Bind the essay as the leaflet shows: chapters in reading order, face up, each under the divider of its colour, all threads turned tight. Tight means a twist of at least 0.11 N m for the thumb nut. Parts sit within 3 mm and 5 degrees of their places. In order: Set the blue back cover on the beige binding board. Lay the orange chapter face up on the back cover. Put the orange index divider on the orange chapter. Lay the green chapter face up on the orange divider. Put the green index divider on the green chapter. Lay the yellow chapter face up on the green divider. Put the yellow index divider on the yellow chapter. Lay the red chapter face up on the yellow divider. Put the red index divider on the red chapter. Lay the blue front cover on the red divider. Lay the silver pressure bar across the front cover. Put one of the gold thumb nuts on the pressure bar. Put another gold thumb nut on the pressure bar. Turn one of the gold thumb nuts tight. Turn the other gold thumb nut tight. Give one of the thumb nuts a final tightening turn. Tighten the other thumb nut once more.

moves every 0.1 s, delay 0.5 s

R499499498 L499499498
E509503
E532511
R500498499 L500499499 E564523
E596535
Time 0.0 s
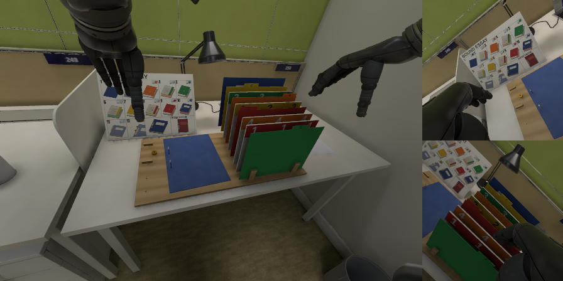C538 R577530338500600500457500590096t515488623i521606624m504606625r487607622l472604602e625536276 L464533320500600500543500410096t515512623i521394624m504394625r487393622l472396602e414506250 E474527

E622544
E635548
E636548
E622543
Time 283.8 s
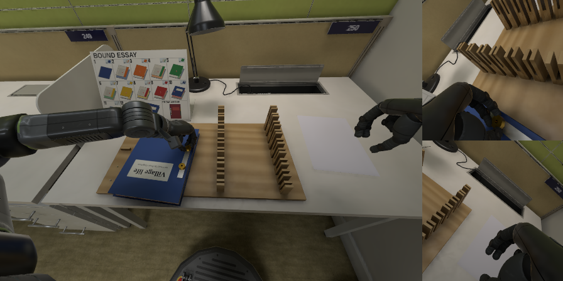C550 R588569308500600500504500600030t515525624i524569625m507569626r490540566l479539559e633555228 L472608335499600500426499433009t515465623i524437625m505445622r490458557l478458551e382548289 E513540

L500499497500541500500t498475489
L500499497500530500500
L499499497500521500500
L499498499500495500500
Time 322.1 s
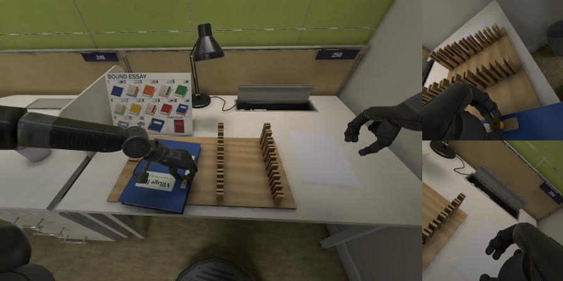C546 R590572316500600500504500600030t515525624i524569625m507569626r490540566l479539559e630567240 L471623323499600500400499494015t515468624i523438625m506439625r490458559l479459553e385538294 E513540

L500499499500552500500t500491498l500499498
L500499499500551500500r500499498e539502527
L500499499500543500500t500492498
L500499499500532501500t500493498i499503499m500502499
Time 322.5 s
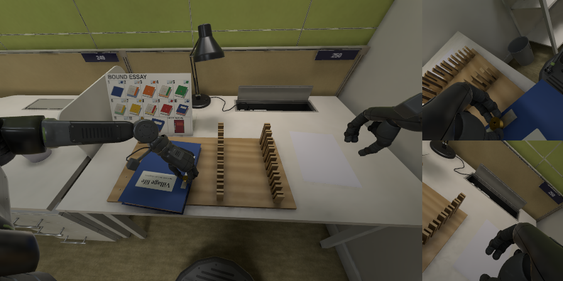C546 R590572316500600500504500600030t515525624i524569625m507569626r490540566l479539559e630567240 L471622322499600500414499552014t515468624i524438625m506438624r490458558l478459553e389547299 E513540

L500499499500518501500t500497499i500502499m500501499
Lt499500500i500499500m500499500r500501501
L499499499501493500500t499501500
L499499499501481500500t499501500i500498500m500498500e487497493
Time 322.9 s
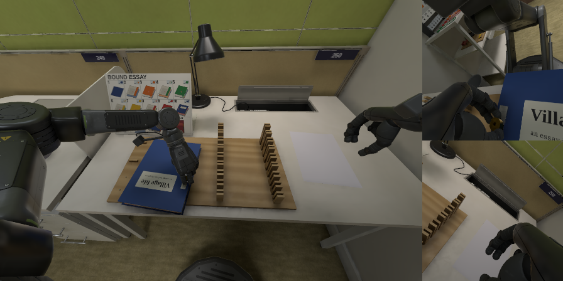C546 R590572316500600500504500600030t515525624i524569625m507569626r490540566l479539559e630567239 L471623322501600500461500592014t515468624i524439625m506439625r490457556l478458551e403550309 E513540

L499500499500468500500t500502500i500498500m500497500
L499500499500457500500t500503500i500496500m500496500
L498499499500451500500t501504499e465497475
L499499499501448500500m500498500
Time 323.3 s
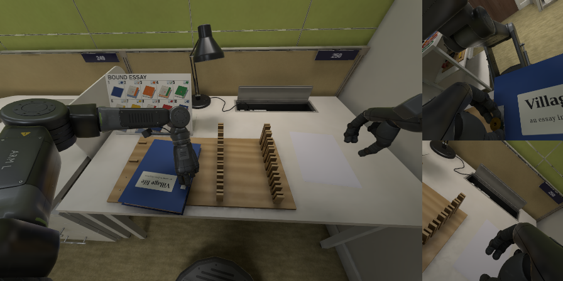C546 R590572315500600500504500600030t515525624i524569625m507569626r490540566l479539559e630567239 L471623322500600500472500596016t515470625i524438625m506438625r490458557l478458551e405550311 E513540

L499499500501451500500t500501500i500498500r500500503l500502504
L500499499500456499500m500499501r500501504l500501503e476491477
L500499500501460499500m500499501l501502505
L500499500501465500500r500503504l500500503
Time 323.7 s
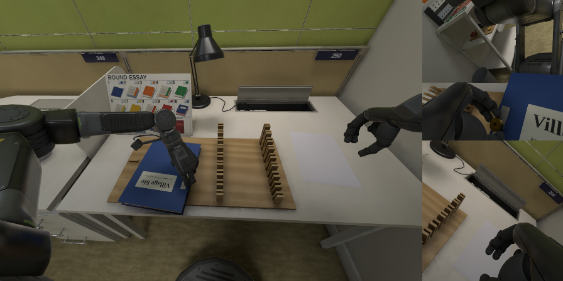C546 R590572316500600500504500600030t515525624i524569625m507569626r490540566l479539559e630567239 L471623322499600500418500557024t515474624i524434625m506434625r490458557l478458551e394549303 E513540

L500498499500469500500r500502504l500500503
L500498498500471499500l500500502
L500499498500471500500r500499503l501501502
L500499499500470500500l501501502
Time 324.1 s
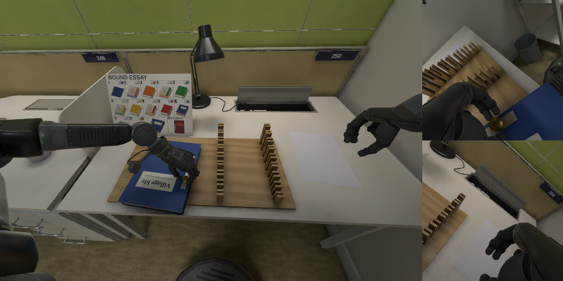C546 R590572316500600500504500600030t515525624i524569625m507569626r490540566l479539559e630567240 L471623323499600500400499504026t515474624i524433625m506433625r490459561l478460555e384546294 E513540

L500499500500469500500
L500499500500467500500
L500499500501462500500
L500499500501457500500
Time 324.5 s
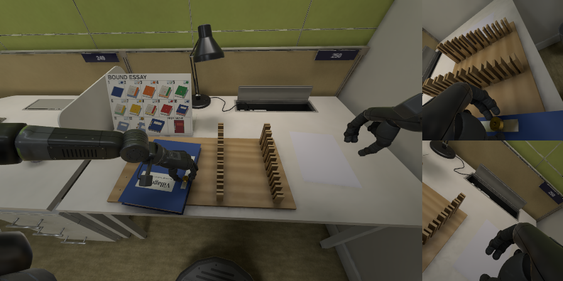C546 R590572316500600500504500600030t515525624i524569625m507569626r490540566l479539559e630567240 L471623322499600500408499461026t515474624i524432625m506433626r490460565l478461558e381544290 E513540

L501499500501453500500
L501499500500450500500e539510536
L500499500500449500500
L500499500500449501500e549511534
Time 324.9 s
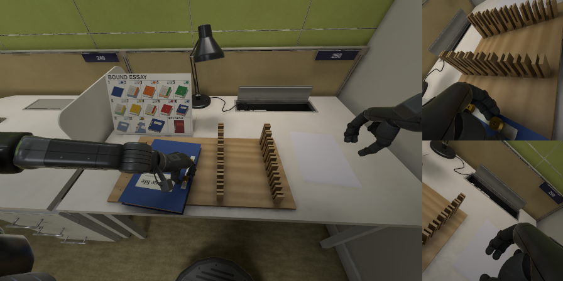C546 R590572316500600500504500600030t515525624i524569625m507569626r490540566l479539559e630567240 L471623322499600499438499421026t515474624i524432625m506433626r490460566l479461560e382549292 E513540

L500500499500448501500e551510530
L500500499500449501500t500497500i500503500m501503500e550495526
L500500499499449501500t501496499i500502499m500502499r500500499e549480521
L499499499499451502500t501492498i499504499m500504498r500500497l500499498e544470516
